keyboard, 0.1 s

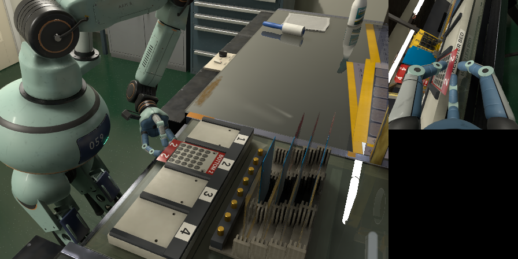R -77 619 809, 36 18 -92, -6 98 17, 24, tips 0 -22 146, 16 10 146, -17 10 146. Base. Camera 1428, 0 57 82, 100 -1 0

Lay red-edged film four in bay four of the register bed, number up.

> a10 r4 w4 e1 l1
